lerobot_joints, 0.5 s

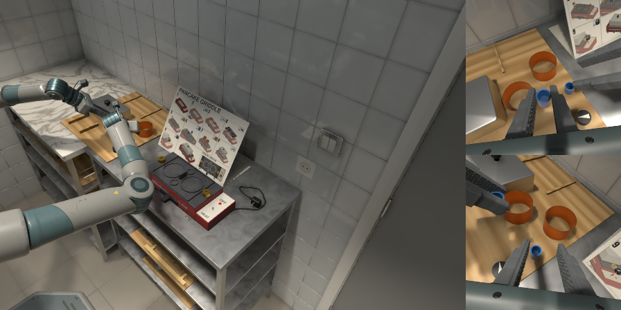R joints 74 8 -73 86 -129 63 28, 737 174 94, 49 51 -71, 75 -67 4, 48. L joints 68 56 -61 115 -124 68 38, 712 276 135, 67 -23 -71, -31 -95 1, 25. Torso joints 711. Base. Camera 170 -940 981, 58 50 -65, 69 -72 5
{"right_j1.pos": 73.7, "right_j2.pos": 8.1, "right_j3.pos": -73.3, "right_j4.pos": 86.3, "right_j5.pos": -129.4, "right_j6.pos": 62.5, "right_j7.pos": 27.7, "right_grip.pos": 37, "left_j1.pos": 67.9, "left_j2.pos": 56.2, "left_j3.pos": -61.0, "left_j4.pos": 114.8, "left_j5.pos": -123.7, "left_j6.pos": 67.8, "left_j7.pos": 38.3, "left_grip.pos": 19, "t1.pos": 711.3, "forward.pos": 0.0, "left.pos": 0.0, "turn_left.pos": 0.0}

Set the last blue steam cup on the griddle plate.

{"right_j1.pos": 73.3, "right_j2.pos": 7.2, "right_j3.pos": -73.6, "right_j4.pos": 85.8, "right_j5.pos": -129.8, "right_j6.pos": 62.4, "right_j7.pos": 27.8, "right_grip.pos": 37, "left_j1.pos": 82.0, "left_j2.pos": 46.7, "left_j3.pos": -59.6, "left_j4.pos": 101.7, "left_j5.pos": -108.9, "left_j6.pos": 73.3, "left_j7.pos": 23.6, "left_grip.pos": 16, "t1.pos": 711.2, "forward.pos": 0.0, "left.pos": -0.1, "turn_left.pos": 0.0}
